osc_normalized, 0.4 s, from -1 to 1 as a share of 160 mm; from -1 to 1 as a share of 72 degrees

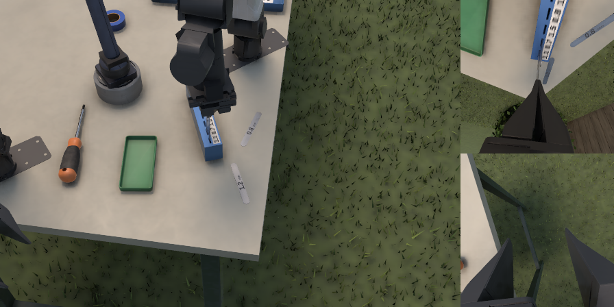R 346 -349 115, 36 35 -87, 65 -76 -4, 75. L 264 68 131, 23 -8 -97, 34 94 0, 0. Camera 898 -306 970, -50 34 -80, 55 83 0

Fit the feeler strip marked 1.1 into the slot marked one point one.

[0.000, 0.000, 0.000, 0.000, 0.000, 0.000, -1.00, -0.012, 0.002, -0.097, -0.007, -0.016, 0.010, 1.00]
